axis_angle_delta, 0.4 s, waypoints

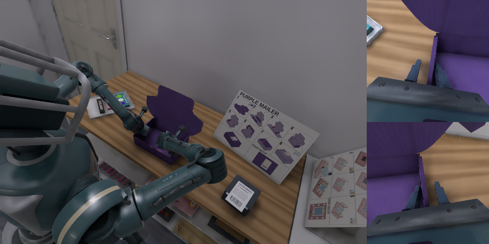R 544 -102 39, 64 -7 -77, 15 -96 22, 34. L 512 146 39, 60 25 -76, 12 -97 -22, 35. Base. Camera 3 -446 821, 61 41 -68, 64 -76 10

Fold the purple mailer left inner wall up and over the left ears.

right position: 0.3 -0.8 -2.0; rotation: -0.80 -0.07 -0.60 2.6; gripper: 3.2
left position: 0.0 0.6 -2.2; rotation: 0.84 0.19 0.50 2.2; gripper: 3.3
base: 0.0 0.0 0.0
